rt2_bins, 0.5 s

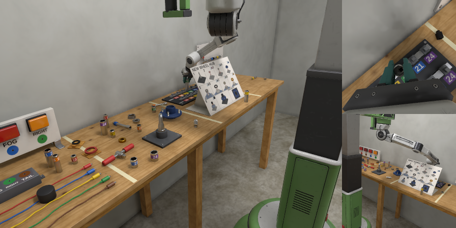R 851 -470 86, 48 -32 -82, -56 -83 0, 25. Base. Camera -151 941 567, 59 -71 -40, -78 -62 -5

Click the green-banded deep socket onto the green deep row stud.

0 128 128 134 128 128 126 146 128 128 128
